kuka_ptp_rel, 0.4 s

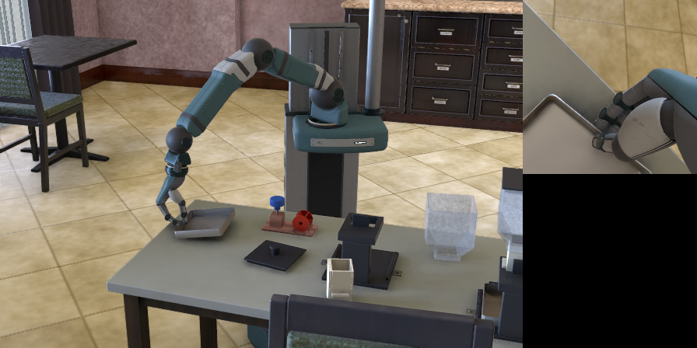R joints 50 54 76 40 54, 489 -449 741, 23 48 -84, -13 -84 -52, 0, tips 15 38 124, 24 53 125, 6 53 125. Torso joints 527. Base. Camera 2308 -213 1585, -93 0 -36, 0 100 -1

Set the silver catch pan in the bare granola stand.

PTP_REL {A1 0.05, A2 -1.45, A3 -2.21, A4 7.84, A5 0.97}
GRIP(0.4)
